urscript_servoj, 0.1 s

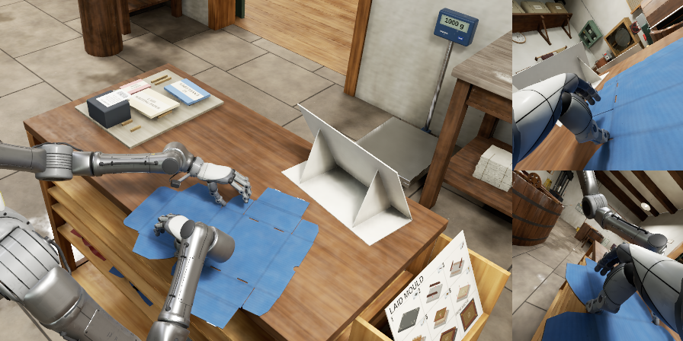R joints 17 26 -18 110 84 -74 -52, 521 -71 34, 1 47 -88, 3 88 47, 64, tips 12 11 134, 25 91 135, 6 91 135, -11 92 131. L joints 49 15 -44 66 64 -30 -22, 784 -71 35, 26 -38 -89, -51 73 -46, 64, tips 12 -10 134, 25 -91 135, 6 -91 135, -11 -92 131. Torso joints 795. Base. Camera -127 -976 1189, 58 52 -63, 69 -72 5
servoj([0.2964, 0.4487, -0.3127, 1.9135, 1.4720, -1.2847, -0.9063]) # right
rq_move(98) # right
set_thumb([0.012, 0.011, 0.134]) # right
set_index([0.025, 0.091, 0.135]) # right
set_middle([0.006, 0.091, 0.135]) # right
set_ring([-0.011, 0.092, 0.131]) # right
servoj([0.8606, 0.2533, -0.7676, 1.1488, 1.1231, -0.5228, -0.3908]) # left
rq_move(97) # left
set_thumb([0.012, -0.010, 0.134]) # left
set_index([0.025, -0.091, 0.135]) # left
set_middle([0.006, -0.091, 0.135]) # left
set_ring([-0.011, -0.092, 0.131]) # left
set_torso([0.795])
set_base([0.000, 0.000, 0.0000])

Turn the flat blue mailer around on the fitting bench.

servoj([0.3297, 0.3752, -0.3625, 1.8935, 1.3940, -1.2597, -0.8693]) # right
rq_move(100) # right
set_thumb([0.012, 0.012, 0.135]) # right
set_middle([0.006, 0.092, 0.135]) # right
servoj([0.9133, 0.1841, -0.7691, 1.0168, 1.1443, -0.4764, -0.4232]) # left
rq_move(93) # left
set_thumb([0.012, -0.009, 0.134]) # left
set_base([0.000, 0.000, -0.0004])
